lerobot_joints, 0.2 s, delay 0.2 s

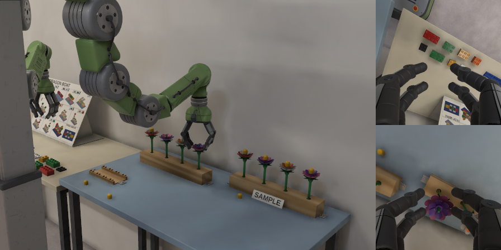R joints -1 11 28 70 128 138 13, 547 -190 928, 0 0 -100, -43 90 0, 42, tips 18 -29 147, 18 29 147, -18 29 147, -18 -30 146. L joints 44 -33 77 66 125 141 13, 333 441 976, 0 0 -100, -38 93 0, 36, tips 18 26 147, 18 -26 147, -18 -25 147, -18 26 147. Torso joints 810. Base. Camera -650 -1084 1453, 75 59 -29, 62 -78 1
{"right_j1.pos": -0.9, "right_j2.pos": 10.7, "right_j3.pos": 27.6, "right_j4.pos": 69.6, "right_j5.pos": 127.5, "right_j6.pos": 137.8, "right_j7.pos": 12.8, "right_grip.pos": 34, "right_thumb_x.pos": 18.4, "right_thumb_y.pos": -29.1, "right_thumb_z.pos": 146.6, "right_index_x.pos": 18.4, "right_index_y.pos": 29.2, "right_index_z.pos": 146.7, "right_middle_x.pos": -18.4, "right_middle_y.pos": 29.5, "right_middle_z.pos": 146.6, "right_ring_x.pos": -18.4, "right_ring_y.pos": -29.7, "right_ring_z.pos": 146.3, "left_j1.pos": 44.1, "left_j2.pos": -33.5, "left_j3.pos": 77.2, "left_j4.pos": 65.9, "left_j5.pos": 125.1, "left_j6.pos": 141.3, "left_j7.pos": 13.3, "left_grip.pos": 29, "left_thumb_x.pos": 18.4, "left_thumb_y.pos": 26.2, "left_thumb_z.pos": 146.6, "left_index_x.pos": 18.4, "left_index_y.pos": -26.2, "left_index_z.pos": 146.8, "left_middle_x.pos": -18.4, "left_middle_y.pos": -25.5, "left_middle_z.pos": 146.8, "left_ring_x.pos": -18.4, "left_ring_y.pos": 25.8, "left_ring_z.pos": 146.8, "t1.pos": 809.8, "forward.pos": 0.0, "left.pos": 0.0, "turn_left.pos": 0.0}

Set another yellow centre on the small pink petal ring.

{"right_j1.pos": -0.9, "right_j2.pos": 10.2, "right_j3.pos": 28.8, "right_j4.pos": 69.7, "right_j5.pos": 126.3, "right_j6.pos": 139.5, "right_j7.pos": 11.8, "right_grip.pos": 34, "right_thumb_x.pos": 18.4, "right_thumb_y.pos": -28.9, "right_thumb_z.pos": 146.4, "right_index_x.pos": 18.4, "right_index_y.pos": 29.7, "right_index_z.pos": 146.8, "right_middle_x.pos": -18.4, "right_middle_y.pos": 29.7, "right_middle_z.pos": 146.6, "right_ring_x.pos": -18.4, "right_ring_y.pos": -29.9, "right_ring_z.pos": 146.2, "left_j1.pos": 44.1, "left_j2.pos": -33.5, "left_j3.pos": 77.2, "left_j4.pos": 65.9, "left_j5.pos": 125.1, "left_j6.pos": 141.3, "left_j7.pos": 13.3, "left_grip.pos": 29, "left_thumb_x.pos": 18.4, "left_thumb_y.pos": 26.1, "left_thumb_z.pos": 147.1, "left_index_x.pos": 18.4, "left_index_y.pos": -26.0, "left_index_z.pos": 146.9, "left_middle_x.pos": -18.4, "left_middle_y.pos": -25.8, "left_middle_z.pos": 146.9, "left_ring_x.pos": -18.4, "left_ring_y.pos": 25.9, "left_ring_z.pos": 146.9, "t1.pos": 809.9, "forward.pos": 0.0, "left.pos": -0.1, "turn_left.pos": 0.0}
